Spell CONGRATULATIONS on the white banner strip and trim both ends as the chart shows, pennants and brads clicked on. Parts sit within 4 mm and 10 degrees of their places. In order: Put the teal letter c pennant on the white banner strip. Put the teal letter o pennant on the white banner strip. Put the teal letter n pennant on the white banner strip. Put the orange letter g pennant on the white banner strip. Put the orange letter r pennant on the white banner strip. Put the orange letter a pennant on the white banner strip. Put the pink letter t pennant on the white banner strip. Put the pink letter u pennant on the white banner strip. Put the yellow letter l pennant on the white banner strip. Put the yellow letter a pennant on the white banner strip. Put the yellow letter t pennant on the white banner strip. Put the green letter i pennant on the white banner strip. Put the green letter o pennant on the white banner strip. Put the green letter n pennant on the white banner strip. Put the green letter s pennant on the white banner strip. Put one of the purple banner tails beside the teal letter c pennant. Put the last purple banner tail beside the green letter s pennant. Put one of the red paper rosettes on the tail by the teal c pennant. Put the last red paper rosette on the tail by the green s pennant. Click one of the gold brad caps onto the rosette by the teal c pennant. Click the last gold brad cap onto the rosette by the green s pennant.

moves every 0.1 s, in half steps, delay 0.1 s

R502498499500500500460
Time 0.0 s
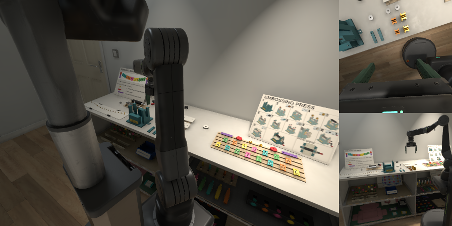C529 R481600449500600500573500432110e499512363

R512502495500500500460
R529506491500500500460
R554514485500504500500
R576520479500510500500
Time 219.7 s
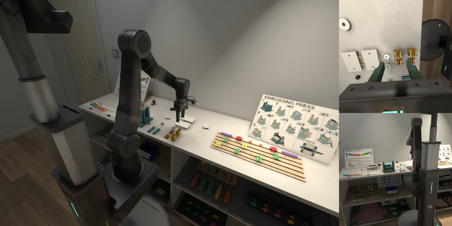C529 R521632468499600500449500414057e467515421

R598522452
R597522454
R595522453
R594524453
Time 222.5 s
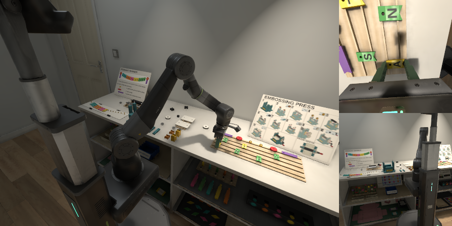C529 R578659441500600500450500413045e512536427

R498498499500500500490
R498496499500500500490
R496484499
R496470499
R496464499
R498466499
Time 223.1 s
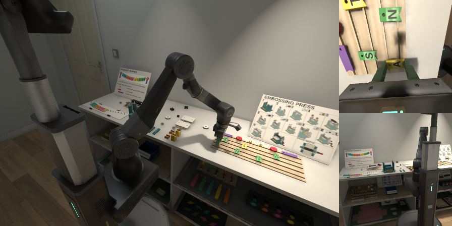C529 R578656441500600500450500413045e510535426

R498478499
hold
R498498499
hold
R496496501
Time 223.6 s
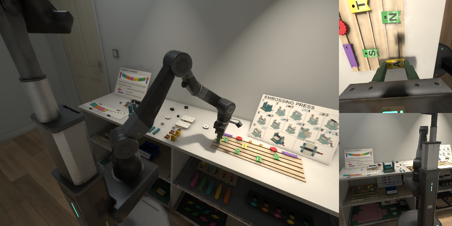C529 R578652441500600500450500413045e509533425

R485488510
R471478521
R452468539
R437462551
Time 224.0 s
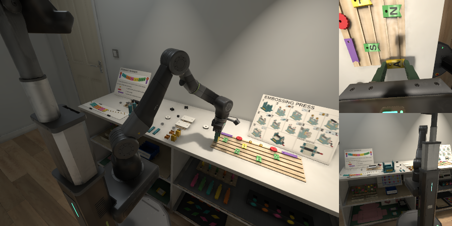C529 R574649445500600500450500413045e506531425

R423462562
R420466567500500500500
R417470569
R417474569
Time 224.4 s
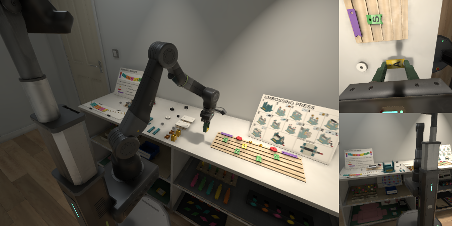C529 R557641459500600499450500413045e493525428

R417478569
R415482568
R415482568
R417482569
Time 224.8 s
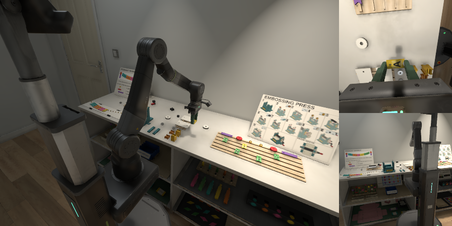C529 R539637474501600499450500413045e481521431

R417482571
R417482571
R417482569
R417482569
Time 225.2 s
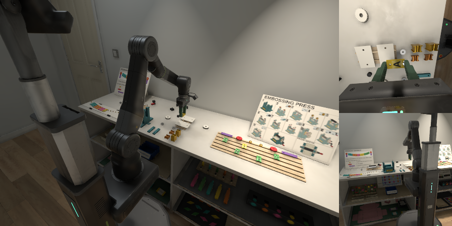C529 R521633490501600499450500413045e472520434

R417482569
R417482569
R417482569
R417482569
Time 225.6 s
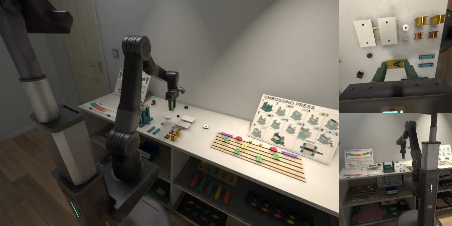C529 R503629505501600499450500413045e464520438

R416482566
R414482566
R414484566
R414484564
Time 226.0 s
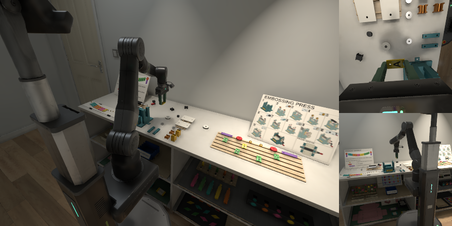C529 R485626521501600499450500413045e457522444

R413484562
R411484561
R410486559
R408486556
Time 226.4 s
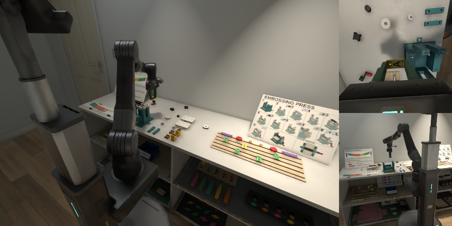C529 R465623535501600499450500413045e449525451

R407488552
R406488547
R409488540
R416490527
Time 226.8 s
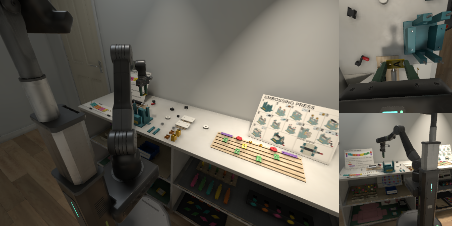C529 R445620546501600499450500413045e440531458

R434496515
R447504511
R442518509
R428532507
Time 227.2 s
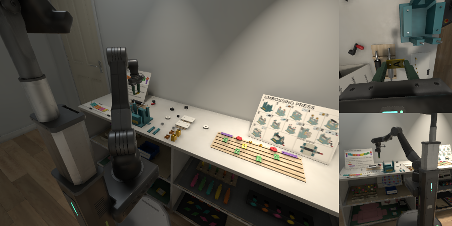C529 R430620551501600500450500413045e434534462

R412542503
R404546501
R403548499
R404548495
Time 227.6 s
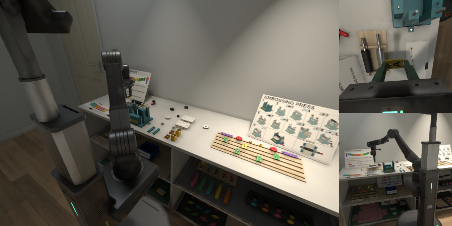C529 R410630552501600499450500413045e424539465

R405548491
R404548487
R405550485
R407548485
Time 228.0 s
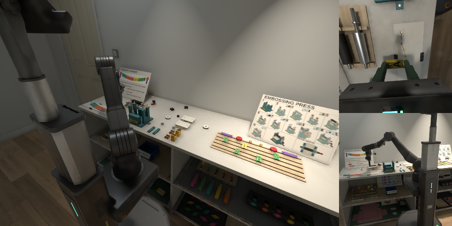C529 R389641550501600500450500413045e413546468

R409546486
R414544487
R435534489
R456522492
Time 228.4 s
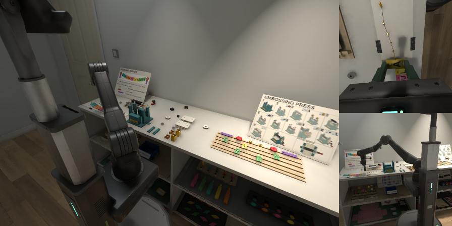C529 R370652548501600500450500413045e402554469

R481508495
R495502497
hold
hold
hold
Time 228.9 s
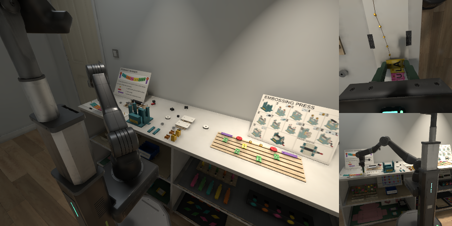C529 R366654547500600500450500413045e398557469

hold
R503498497
R505498497
R505498497
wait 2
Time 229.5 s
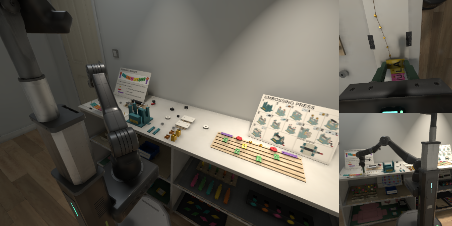C529 R366654547500600500450500413045e398556469

R493504502
R486510505
R487514503
R494516500
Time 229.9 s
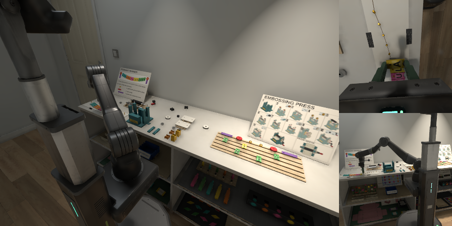C529 R364656548500600500450500413045e397558470

R498516499
R498516499
R499518498
R501522498
